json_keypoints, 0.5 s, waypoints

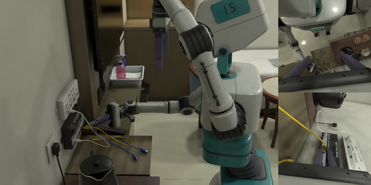R 666 -46 126, 53 85 0, 0 0 100, 12. L 304 29 509, 0 0 -100, 0 100 0, 128. Base. Camera 108 1191 909, 22 -88 -42, -97 -23 -4
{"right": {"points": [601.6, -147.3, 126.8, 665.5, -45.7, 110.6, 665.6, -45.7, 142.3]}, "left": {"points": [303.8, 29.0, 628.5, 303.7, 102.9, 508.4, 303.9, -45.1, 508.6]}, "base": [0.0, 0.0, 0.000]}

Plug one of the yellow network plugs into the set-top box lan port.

{"right": {"points": [616.8, -145.0, 126.8, 681.5, -43.9, 116.4, 681.5, -43.9, 136.4]}, "left": {"points": [303.9, 29.1, 628.5, 303.8, 102.9, 508.4, 304.0, -45.1, 508.6]}}
